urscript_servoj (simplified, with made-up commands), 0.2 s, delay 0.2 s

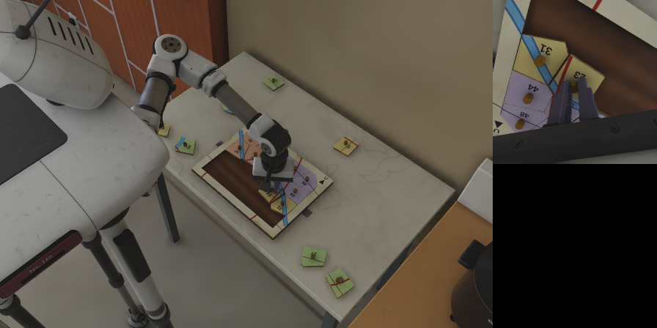R joints -41 96 105 130 95 74 52, 578 -133 37, 0 0 -100, -64 77 0, 10. Torso joints 630. Base. Camera -13 -636 1223, 41 42 -81, 71 -71 -1
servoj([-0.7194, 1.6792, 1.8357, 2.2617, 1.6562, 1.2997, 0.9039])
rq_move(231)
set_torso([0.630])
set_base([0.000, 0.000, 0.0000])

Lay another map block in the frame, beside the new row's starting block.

servoj([-0.7096, 1.6712, 1.8480, 2.2501, 1.6673, 1.2941, 0.9033])
rq_move(254)
